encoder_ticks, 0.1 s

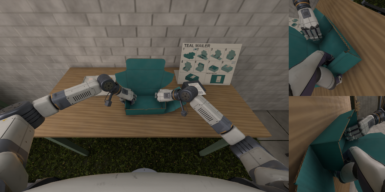R joints 28 35 -38 103 60 -54 -69, 568 -112 812, 60 4 -80, -5 100 1, 0, tips 10 40 123, 20 53 125, 3 52 125, -13 55 120, -30 50 110. L joints 61 42 -75 99 77 -59 -38, 532 115 813, 18 15 -97, -7 99 14, 21, tips 16 -36 121, 21 -72 125, 4 -72 125, -12 -93 122, -27 -103 103. Torso joints 658. Base. Head 0 50. Camera 124 0 1366, 65 0 -76, 0 -100 0
2369,2451,1621,3225,2729,1429,1264,0,10,40,123,20,53,125,3,52,125,-13,55,120,-30,50,110,2739,2527,1200,3174,2920,1378,1613,21,16,-36,121,21,-72,125,4,-72,125,-12,-93,122,-27,-103,103,658,0,0,2048,2048,2616

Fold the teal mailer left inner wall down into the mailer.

2370,2444,1613,3201,2733,1429,1253,0,18,66,111,20,39,119,4,45,121,-13,55,120,-27,49,108,2740,2525,1200,3168,2924,1377,1609,4,18,-53,115,21,-57,121,4,-65,123,-12,-89,122,-28,-101,104,658,0,0,2048,2049,2616
